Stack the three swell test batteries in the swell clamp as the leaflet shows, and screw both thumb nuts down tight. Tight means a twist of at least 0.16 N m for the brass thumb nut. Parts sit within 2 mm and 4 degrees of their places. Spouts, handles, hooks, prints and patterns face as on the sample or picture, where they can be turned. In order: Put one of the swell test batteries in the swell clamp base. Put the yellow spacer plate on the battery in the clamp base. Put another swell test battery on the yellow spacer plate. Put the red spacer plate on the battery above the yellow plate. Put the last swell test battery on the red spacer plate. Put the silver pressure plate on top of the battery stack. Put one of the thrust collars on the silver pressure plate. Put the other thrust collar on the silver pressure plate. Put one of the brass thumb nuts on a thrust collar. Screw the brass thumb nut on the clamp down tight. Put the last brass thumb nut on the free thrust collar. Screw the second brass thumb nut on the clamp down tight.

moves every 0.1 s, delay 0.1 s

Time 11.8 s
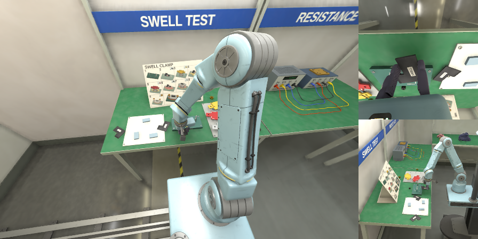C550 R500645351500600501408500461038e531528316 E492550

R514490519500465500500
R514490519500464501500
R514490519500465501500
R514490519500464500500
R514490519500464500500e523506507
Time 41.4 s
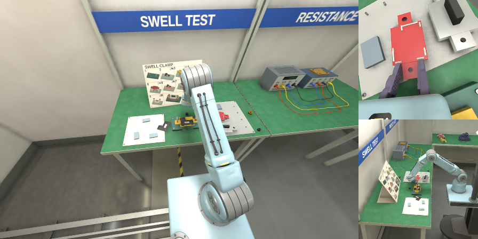C550 R551655391577563489487499401033e513559347 E492550

hold
R499484500
R495467499
R483461494500498500500
R468464489500495500500
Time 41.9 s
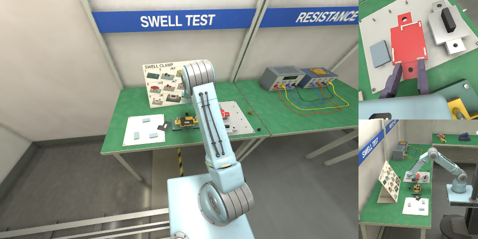C550 R549646390577563490487499401033e513554343 E492550

R457474486500494499500
R452483484500494499500
R450489484500493500500
R449492483500493500500
R448495483500493500500
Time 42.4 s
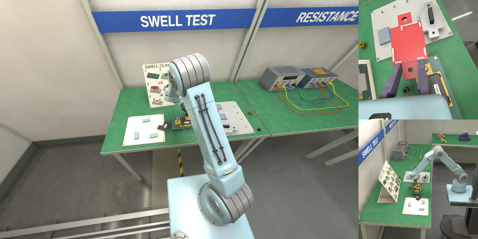C550 R525635382577563500500500400033e505545330 E492550

R449497484500493500500
R451499483501493500500
R458502485501495500500
R471507490500496500500
R485509496
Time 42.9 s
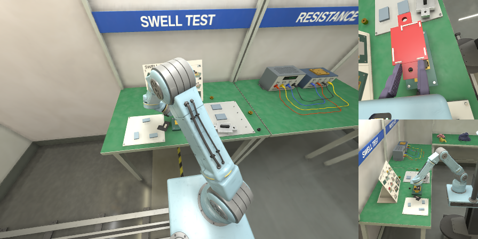C550 R499635373577563509511501401033e494544322 E492550

R495508499
R498505500
R500502500
hold
hold
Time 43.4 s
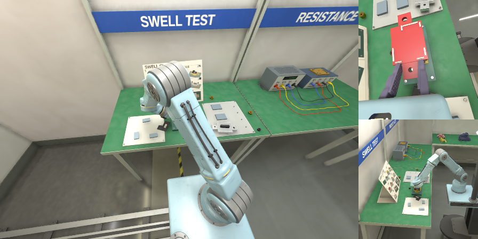C550 R497638372577564510512500401033e491546322 E492550

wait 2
R501504500
R501507500
R501507500499500500500
R500505500
R500503500
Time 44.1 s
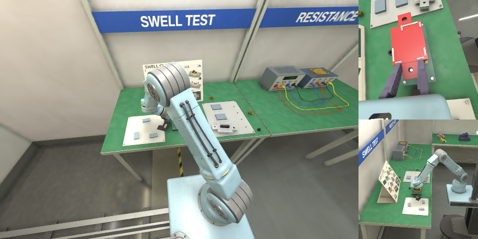C550 R497640372577564509512500401033e491548323 E492550

hold
hold
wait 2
R500504500
R500510500
R500516500
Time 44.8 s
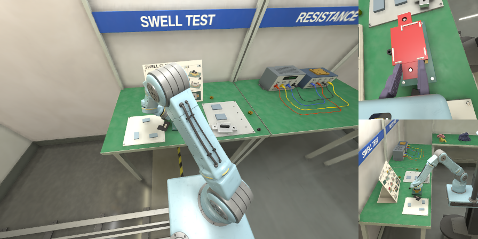C550 R497643372576564509512500401033e490549324 E492550

R500518500
R500516500
R500513500
R500508500
R500505500500500500510
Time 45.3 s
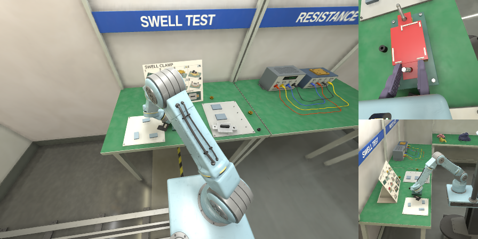C550 R497651372577564509512499401033e488554328 E492550

R500502500500500500508
hold
hold
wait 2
R500491499
R500479498
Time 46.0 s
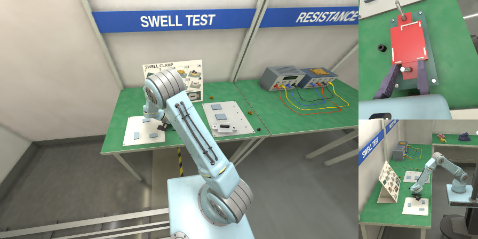C550 R497651372577564509512499401042e488553327 E492550

R499463498500499501500
R498454500500496503506
R495460502498488509500
R490471504496480515500
R488487505494476518500
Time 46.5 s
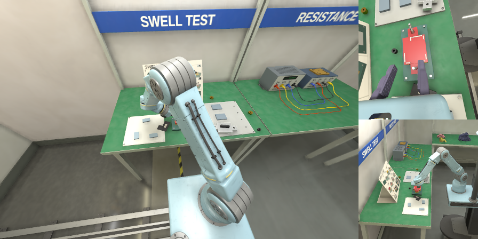C550 R496632372568571517525499403048e499538316 E492550

R487497504493475518500
R487504503491475518500
R486507502489474517500
R486510502487474516500
R487512502486475515500
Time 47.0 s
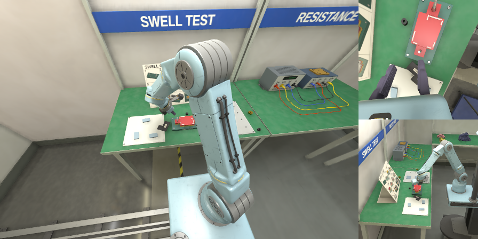C550 R489631374534590527564499423048e511531314 E492550

R487515501485475513500
R488517500484475511500
R489523499483477510500
R491528499485480508500
R494525500490487504500
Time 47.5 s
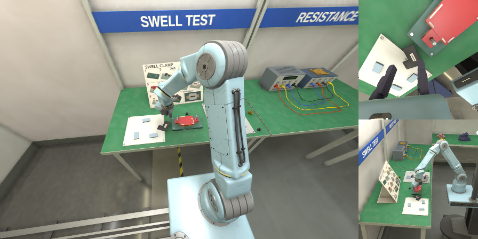C550 R482641374503600506593500464048e525538330 E492550

R498518500
R500512499499499501500
R500507500
R500502500
hold
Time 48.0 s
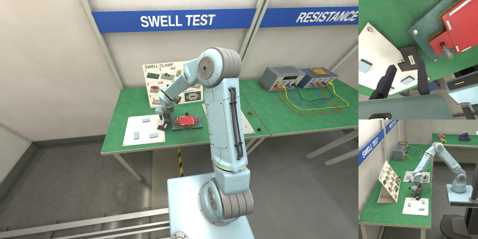C550 R481649374500600500596500471048e525542334 E492550

hold
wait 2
R501512500
R501522501501500499500
R500523501
R499516500
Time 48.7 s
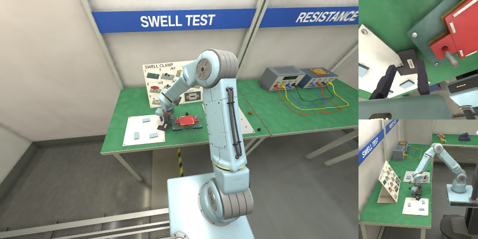C550 R481655374501600500596500471048e523545337 E492550

R499510500
R498505501500500500486
hold
R500501500500499500500
R500500500
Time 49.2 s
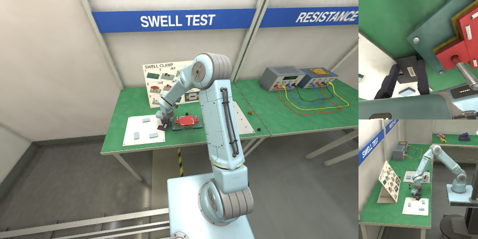C550 R480658374500600500596500471038e522546339 E492550

hold
R500500500500500500493
hold
R500497500500500500504
R500484500
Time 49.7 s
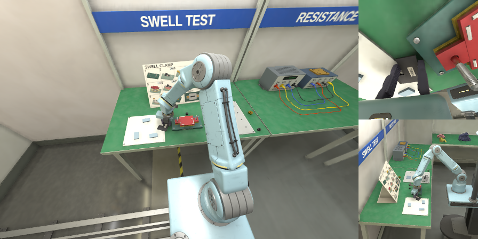C550 R480658374500600501596500472038e522546339 E492550

R501469500500502500500
R509458499500509500500
R520456498500519500500
R533466497500530500500
R541481496499539500500
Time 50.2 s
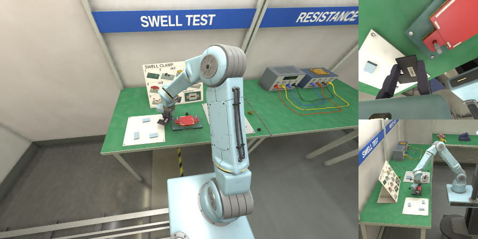C550 R486640374500600501588500453038e529535326 E492550

R545491495499543500500
R546494495499545499500
R543498495499541499500
R538502496500536500500
R526505498500524500500
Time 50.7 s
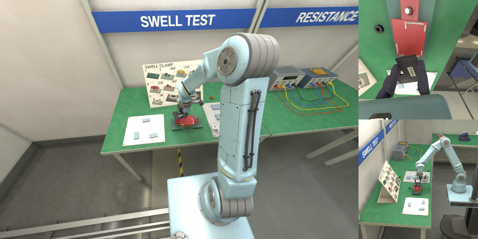C550 R510636371500600499530499405038e536529318 E492550

R513508499500513500500
R504508500
R501505499
hold
hold
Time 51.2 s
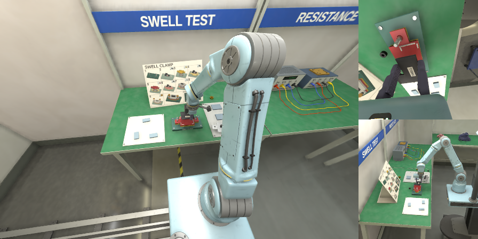C550 R515639371500600499512499401038e536529319 E492550

hold
hold
hold
R499512500
R499524500
R500526500
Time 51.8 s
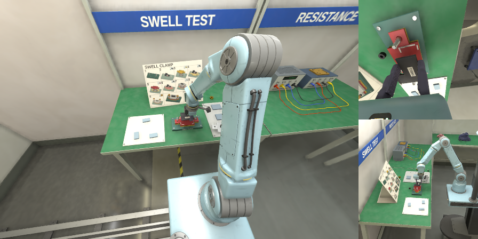C550 R515644371500600499512499401038e536532322 E492550

R500519500
R500512499
R500507500500500500510
R500503500500500500508
hold
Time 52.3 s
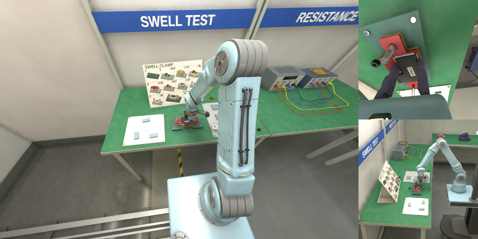C550 R515651371500600499512499401045e535534327 E492550

R500500500
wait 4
R500490499
R502480498500500499500
R514472497501501493500
R528470497501502487477
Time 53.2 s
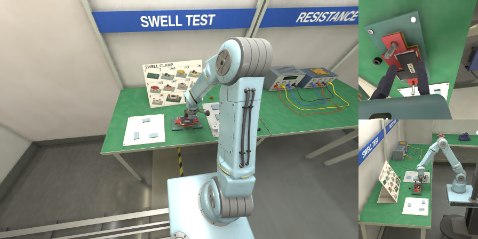C550 R515646370501600499513499401046e535532323 E492550

R542478495502504481500
R550491494502505477500
R554497494501505474500
R556498494501505473500
R556498494500505473500
